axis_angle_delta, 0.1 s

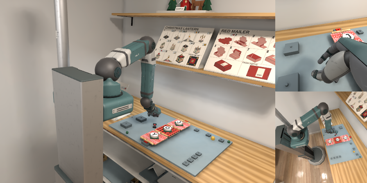R 580 159 966, 25 60 -76, 84 -53 -15, 12, tips 15 28 124, 15 65 125, 7 44 74. Base. Camera -484 -718 1582, 68 66 -30, 71 -70 5

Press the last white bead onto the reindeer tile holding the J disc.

position: -1.3 6.7 -0.2; rotation: -0.10 -0.05 0.99 8.0; gripper: 1.2; thumb: 0.0 0.0 0.0; index: 0.0 0.0 0.0; middle: 0.0 0.0 0.0
base: 0.0 0.0 0.0
